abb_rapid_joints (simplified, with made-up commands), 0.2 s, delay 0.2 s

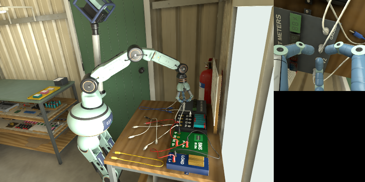R joints -23 51 64 -11 56 -134, 608 232 82, 11 -9 -99, -95 29 -13, 25, tips 0 -20 133, 18 11 133, -17 10 133. Torso joints 299. Base. Camera 714 -1020 711, -33 86 -39, 94 32 -9
MoveAbsJ [-23.2,50.5,64.2,-11.5,56.3,-133.6], v10, fine, tool0;
g_MoveTo 24.9;
Set_thumb [0.0,-20.3,132.6];
Set_index [18.2,10.8,133.0];
Set_middle [-17.3,9.9,132.7];
Set_torso [298.9];
Set_base [0.0,0.0,0.0];

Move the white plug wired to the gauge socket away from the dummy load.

MoveAbsJ [-17.1,39.9,77.3,-9.8,55.0,-121.8], v300, fine, tool0;
g_MoveTo 24.3;
Set_thumb [0.0,-20.5,132.6];
Set_index [17.6,10.2,132.2];
Set_middle [-17.0,10.1,132.5];
Set_base [-0.2,-0.2,0.0];
